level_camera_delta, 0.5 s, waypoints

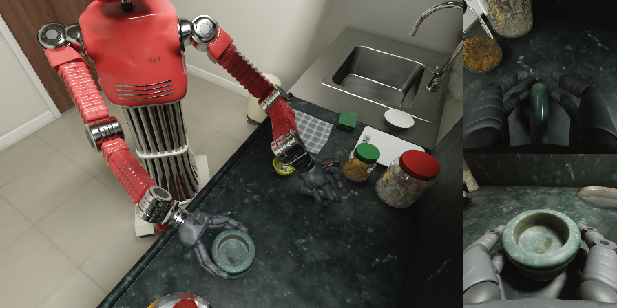R 18 686 254, 86 35 -38, -41 0 -91, 109, tips 18 -61 147, 18 64 147, -18 58 147, -18 -54 147. L 336 688 438, 70 68 -20, -27 0 -96, 33, tips 18 25 146, 18 -24 147, -18 -25 147, -18 25 147. Camera 721, 2 76 65, 100 -3 0

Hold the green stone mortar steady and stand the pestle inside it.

R499501499500500500484t500513501i500481503m500485501r500517500 L500500500500500500470t500487497i500518494m500519494r500481494
